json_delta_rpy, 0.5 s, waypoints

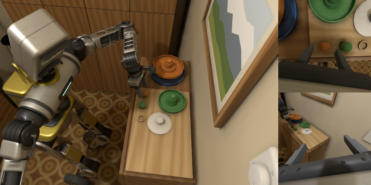R 352 -382 286, 66 71 -25, 73 -53 42, 110. L 388 193 53, 29 -2 -96, -9 -100 0, 62. Base. Camera 522 -406 881, -14 57 -81, 97 26 1

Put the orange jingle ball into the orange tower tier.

{"right": {"position": {"x": -0.8, "y": -0.4, "z": 0.6}}, "left": {"position": {"x": 6.0, "y": 0.3, "z": -18.8}, "rotation": {"roll": 0.0, "pitch": -0.1, "yaw": 0.0}}, "base": {"forward": 0.1, "left": 0.0, "turn_left": 0.0}}
